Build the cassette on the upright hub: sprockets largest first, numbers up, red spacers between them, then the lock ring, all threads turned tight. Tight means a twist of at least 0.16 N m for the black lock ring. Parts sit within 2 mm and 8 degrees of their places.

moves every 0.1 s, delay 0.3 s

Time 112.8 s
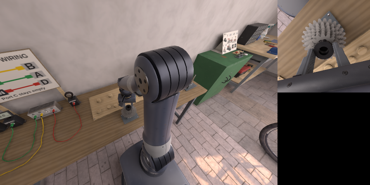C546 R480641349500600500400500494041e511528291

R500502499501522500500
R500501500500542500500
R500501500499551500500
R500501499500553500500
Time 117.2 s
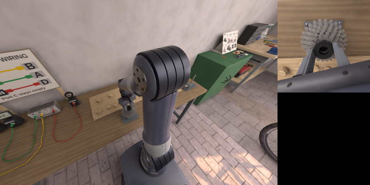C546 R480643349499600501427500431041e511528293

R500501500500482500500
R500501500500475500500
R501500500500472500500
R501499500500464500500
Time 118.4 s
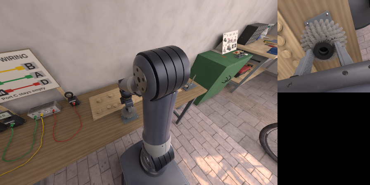C546 R480644348499600501537501407049e510528293

R501500500500445500500
R500499500500445500500
R500499500500444500500
R501500500500444500500
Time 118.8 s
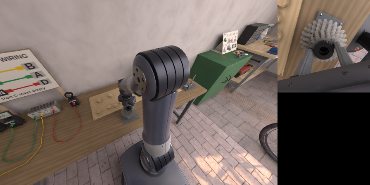C546 R480644348500600501597501475049e510528293

R501500500500445500500
R501500500500445500500
R500499500500445500500
R500499500500445500500
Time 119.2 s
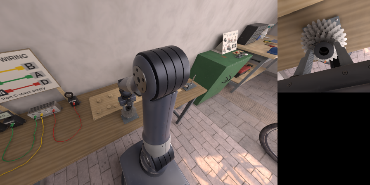C546 R480643349500600501583500555049e510528293

R500499500500445500500
R501500499500444500500
R501500499500444500500
R501500500500445500500
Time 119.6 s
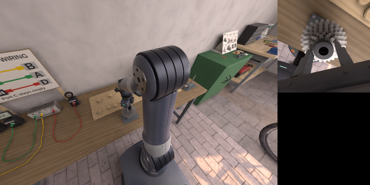C546 R480643349500600501516499599049e510528293

R500499500500445500500
R500499500500460500500
R501500500500481500500
R501500500
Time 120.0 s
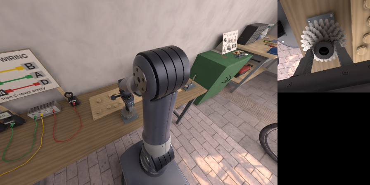C546 R480643348500600501437499578049e510528293

R501500500500500500481
hold
hold
hold
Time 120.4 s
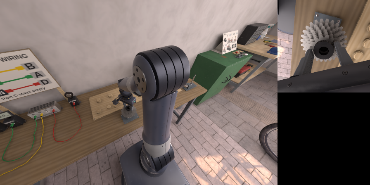C546 R480643348500600501413500550049e510528293

hold
R500500500500515500500
R500500500500537500500
R500500500500551500500
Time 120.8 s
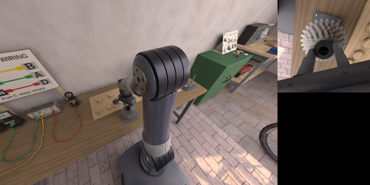C546 R480643349500600501413500550040e510528293

R500500500500554500500
R500500500500556500500
R500500500500556500500
R500500500500556500500
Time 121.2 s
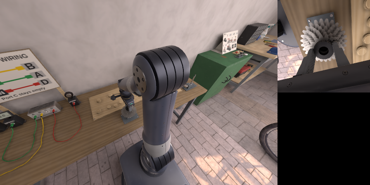C546 R480643349500600500454500589040e510528293

R500500500500556500500
R500500500500555500500
R500500500501556500500
R500500500501556500500
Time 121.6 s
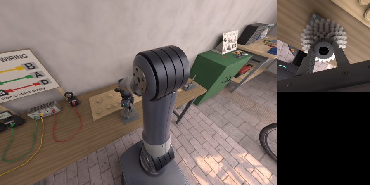C546 R480643348500600500534500594040e510528293

R500500500500556500500
R500500500500555500500
R500500500500555500500
R500500500500555500500
